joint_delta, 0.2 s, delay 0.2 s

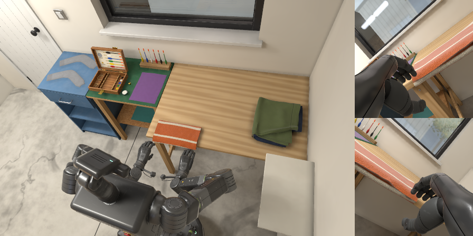R joints 53 26 -124 101 -36 -90 124, 409 -86 16, 64 4 -77, 76 5 64, 53, tips 15 13 124, 21 81 125, 4 81 125, -13 81 122, -27 83 109. L joints 39 38 -106 105 -46 -86 117, 396 144 15, 64 3 -77, -77 -4 -64, 53, tips 15 -13 124, 21 -81 125, 4 -81 125, -12 -81 122, -28 -84 109. Torso joints 386. Base. Camera -115 -433 1401, 47 30 -83, 33 -93 -15

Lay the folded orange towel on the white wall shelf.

R428461524348358471561501t500499500i500500500m500500500r500500500l500500500 L471440489350369458590501t500500500i500500500m500500500r500500500l500500500 B500500500
